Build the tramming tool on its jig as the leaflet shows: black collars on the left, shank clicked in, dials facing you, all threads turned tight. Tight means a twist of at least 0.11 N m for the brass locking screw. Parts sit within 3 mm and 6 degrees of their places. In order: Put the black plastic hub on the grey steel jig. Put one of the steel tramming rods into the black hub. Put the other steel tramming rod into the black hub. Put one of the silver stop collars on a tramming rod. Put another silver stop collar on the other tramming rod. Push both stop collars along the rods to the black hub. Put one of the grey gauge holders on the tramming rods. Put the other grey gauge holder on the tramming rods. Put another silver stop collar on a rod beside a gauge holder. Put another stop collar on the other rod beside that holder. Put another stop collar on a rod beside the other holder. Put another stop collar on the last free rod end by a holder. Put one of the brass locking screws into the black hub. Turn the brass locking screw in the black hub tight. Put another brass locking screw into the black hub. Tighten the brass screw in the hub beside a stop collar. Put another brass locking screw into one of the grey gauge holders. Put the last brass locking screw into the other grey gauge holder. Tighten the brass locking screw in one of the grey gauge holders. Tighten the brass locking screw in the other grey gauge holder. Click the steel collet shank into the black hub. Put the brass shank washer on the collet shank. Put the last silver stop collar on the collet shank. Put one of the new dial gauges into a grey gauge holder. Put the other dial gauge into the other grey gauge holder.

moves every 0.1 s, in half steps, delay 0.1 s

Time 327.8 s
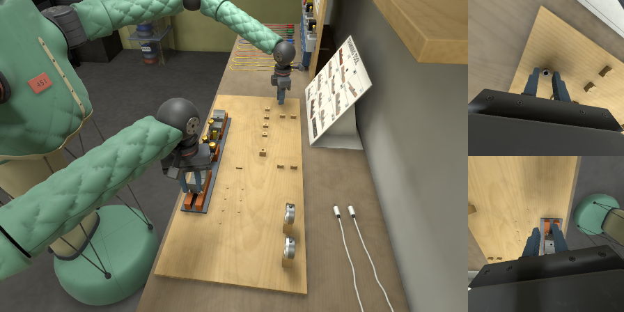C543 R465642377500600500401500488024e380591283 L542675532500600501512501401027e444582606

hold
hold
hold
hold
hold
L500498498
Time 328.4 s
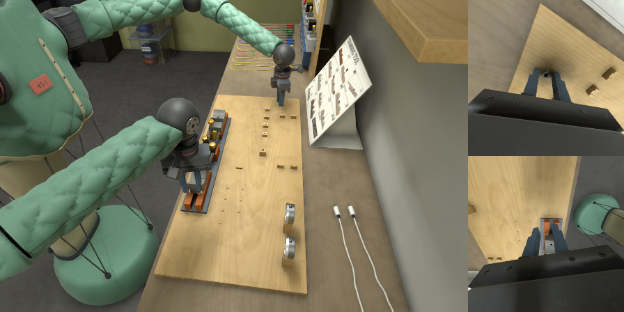C543 R466641377501600500401501488024e380590283 L542676532501600501512500401027e445583606

hold
hold
L498498500
hold
hold
L498496500500500500480
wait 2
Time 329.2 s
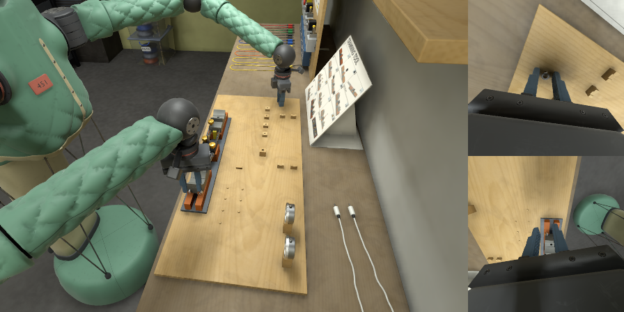C543 R466641377501600500401501488024e380590283 L542676532501600501512500401015e445583605

hold
hold
hold
L496472498
L491450491
L469446465500502500500
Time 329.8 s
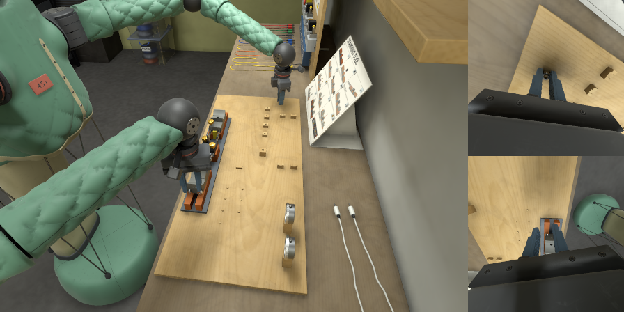C543 R466641377501600500401501488024e380590283 L542671531501600500512500401015e444581606

L442462433500506500500e511486485
L422470411500510502500e512482481
L415466399500514502500e518484474
L410466392500518502500e521490470
L408464390498520500500e525486464
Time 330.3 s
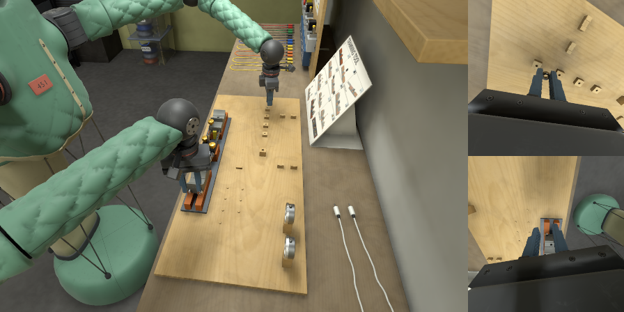C543 R466641377501600500401501488024e380590283 L523662509501600501502501400015e445576604

L410468394498522500500e528488457
L408466392498526502500e530486453
L410466394500526502500e535490445
L410468394500526502500e537486438
L408466392500526500500e538484432
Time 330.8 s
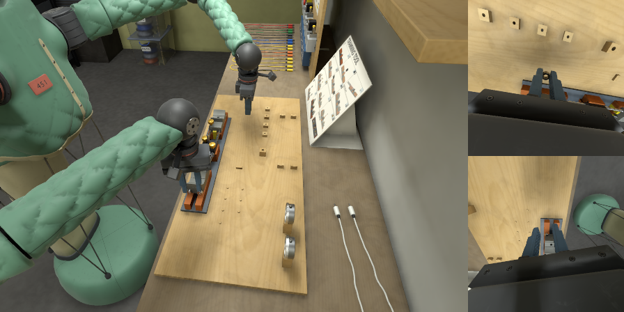C543 R466641377501600500401501488024e380590283 L500655481500600500480500402015e451570594

L410466396498522500500e536488432
L410466394498520502500e538488426
L410468396498518502500e539488416
L419470405500512500500e535488419
L428474418500508500500e530490427
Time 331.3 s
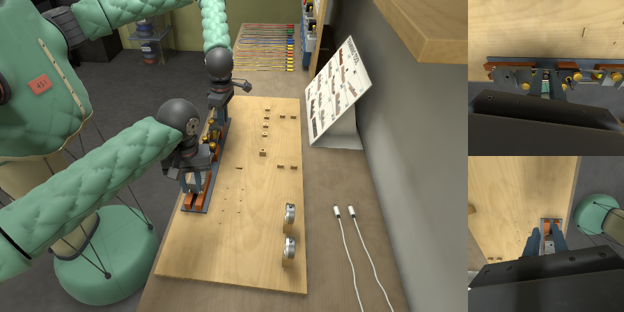C543 R466641377501600500401501488024e380590283 L478647454500600500464500407015e459565576

L446488441498506500500e523498440
L462498461
L480504484
hold
hold
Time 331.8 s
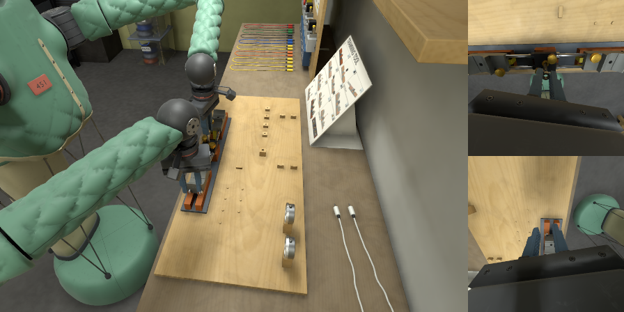C543 R466641377501600500401501488024e380590284 L470646445500600499462499408015e462564568

hold
hold
hold
hold
hold
hold
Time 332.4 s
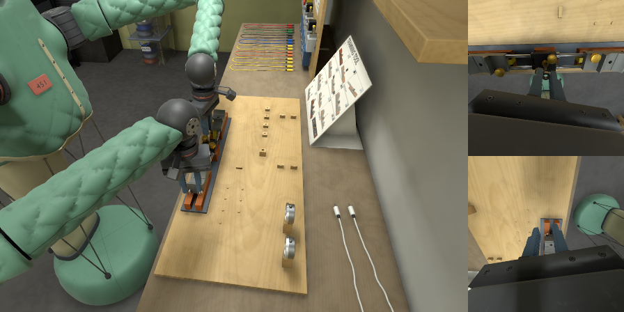C543 R466641377501600500401501488024e380590283 L470646445500600499462499408015e462564568

hold
hold
L498496504
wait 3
L498498502
hold
hold
L498500502
L498504502
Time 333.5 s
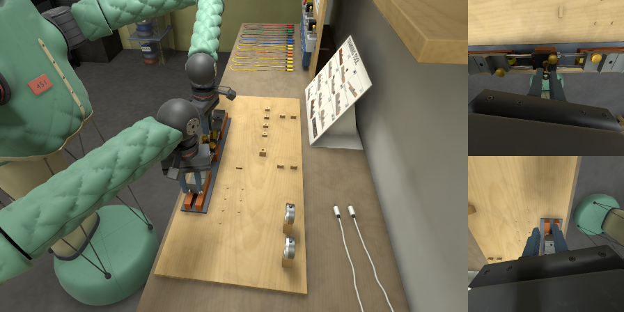C543 R466641377501600500401501488024e380590283 L470646445500600499462499408015e462564568

L498508502
L498510502
L498510502
L496510500
L496510500
